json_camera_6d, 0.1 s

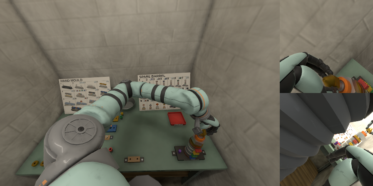R 245 553 291, 2 50 87, -21 -85 49, 81, tips 13 -10 103, 18 89 104, 3 90 105. L 273 167 409, 5 78 63, -100 4 3, 23, tips 12 -20 104, 20 -55 106, 5 -56 105. Base. Head 45 36. Camera 637, -5 -78 -63
{"right": {"position": [0.245, 0.553, 0.291], "rotation": [-0.977, 0.197, -0.085, -0.213, -0.846, 0.489], "gripper": 0.081, "thumb": [0.013, -0.010, 0.103], "index": [0.018, 0.089, 0.104], "middle": [0.003, 0.090, 0.105]}, "left": {"position": [0.273, 0.167, 0.409], "rotation": [0.004, 0.626, -0.780, -0.999, 0.038, 0.025], "gripper": 0.023, "thumb": [0.012, -0.020, 0.104], "index": [0.020, -0.055, 0.106], "middle": [0.005, -0.056, 0.105]}, "base": [0.000, 0.000, 0.000], "head": [0.784, 0.628]}

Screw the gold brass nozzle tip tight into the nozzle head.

{"right": {"position": [0.245, 0.554, 0.291], "rotation": [-0.977, 0.197, -0.085, -0.213, -0.846, 0.489], "gripper": 0.081, "thumb": [0.013, -0.010, 0.103], "index": [0.018, 0.089, 0.104], "middle": [0.003, 0.090, 0.105]}, "left": {"position": [0.272, 0.174, 0.414], "rotation": [0.004, 0.620, -0.784, -0.999, 0.038, 0.025], "gripper": 0.008, "thumb": [0.014, -0.034, 0.101], "index": [0.019, -0.048, 0.104], "middle": [0.005, -0.049, 0.103]}, "base": [0.000, 0.000, 0.000], "head": [0.782, 0.628]}
